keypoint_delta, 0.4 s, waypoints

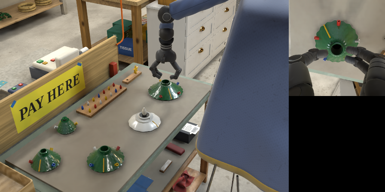R 86 964 1678, -1 100 0, -95 -1 32, 47, tips 0 -35 159, 15 34 160, -15 34 160. Base. Camera 1070, -2 54 84, 100 3 0

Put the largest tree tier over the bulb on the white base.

R500533502507501500498501503t500500500i500500501m500499501 B500500500
